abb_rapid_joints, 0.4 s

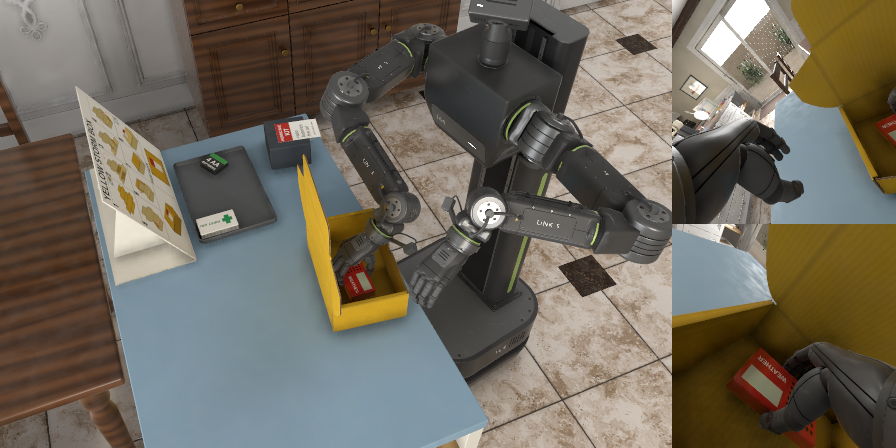R joints 96 -10 -110 80 59 -81 109, 519 137 866, 6 -2 -100, 98 -20 6, 53, tips 13 6 105, 17 71 105, 4 72 105, -11 72 102, -23 73 92. L joints 118 82 -106 125 67 -69 52, 487 333 1013, 11 0 -99, -99 -9 -11, 36, tips 12 -15 105, 18 -64 105, 3 -63 105, -10 -64 102, -23 -66 92. Torso joints 650. Base. Camera 1040 877 2046, -36 -56 -74, -84 55 -1
T_ROB_R: MoveAbsJ [95.7,-10.0,-109.9,80.1,58.8,-81.2,109.1], vmax, fine, tool0;
T_ROB_R: g_MoveTo 52.8;
T_ROB_R: Set_thumb [12.7,6.1,104.7];
T_ROB_R: Set_index [16.9,71.4,105.4];
T_ROB_R: Set_middle [3.6,71.6,105.2];
T_ROB_R: Set_ring [-10.6,71.8,102.2];
T_ROB_R: Set_little [-23.2,73.3,92.3];
T_ROB_L: MoveAbsJ [117.7,81.6,-105.5,124.5,67.2,-68.8,52.1], vmax, fine, tool0;
T_ROB_L: g_MoveTo 35.9;
T_ROB_L: Set_thumb [12.4,-15.0,104.5];
T_ROB_L: Set_index [17.8,-63.7,105.2];
T_ROB_L: Set_middle [3.5,-63.3,105.4];
T_ROB_L: Set_ring [-10.2,-63.8,102.0];
T_ROB_L: Set_little [-23.1,-65.7,91.6];
Set_torso [649.8];
Set_base [0.0,0.0,0.0];

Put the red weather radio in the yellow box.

T_ROB_R: MoveAbsJ [91.6,-9.9,-110.2,79.0,54.6,-80.9,109.7], vmax, fine, tool0;
T_ROB_R: g_MoveTo 37.8;
T_ROB_R: Set_thumb [12.3,29.1,101.7];
T_ROB_R: Set_index [16.6,59.4,104.5];
T_ROB_R: Set_middle [3.3,64.4,104.3];
T_ROB_R: Set_ring [-10.4,68.8,102.1];
T_ROB_R: Set_little [-23.6,74.4,91.9];
T_ROB_L: MoveAbsJ [117.9,81.6,-105.4,124.4,67.5,-68.9,51.9], vmax, fine, tool0;
T_ROB_L: g_MoveTo 36.0;
T_ROB_L: Set_thumb [12.3,-14.8,104.7];
T_ROB_L: Set_index [17.8,-63.6,105.5];
T_ROB_L: Set_middle [3.5,-62.5,105.3];
T_ROB_L: Set_ring [-10.2,-63.7,101.9];
T_ROB_L: Set_little [-22.6,-65.6,91.8];
Set_torso [648.4];
Set_base [0.0,-0.1,0.0];
